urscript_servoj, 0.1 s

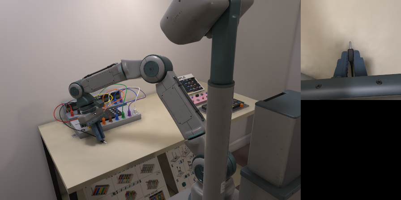R joints -8 35 29 82 -13 87 11, 500 223 26, -31 -15 -94, -46 89 1, 11. Torso joints 295. Base. Camera -393 517 570, 78 -49 -39, -55 -84 -5
servoj([-0.1347, 0.6134, 0.5129, 1.4306, -0.2311, 1.5224, 0.1863])
rq_move(230)
set_torso([0.295])
set_base([0.000, 0.000, 0.0000])

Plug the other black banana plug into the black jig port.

servoj([-0.1232, 0.5275, 0.5113, 1.4924, -0.2338, 1.4120, 0.2260])
rq_move(255)
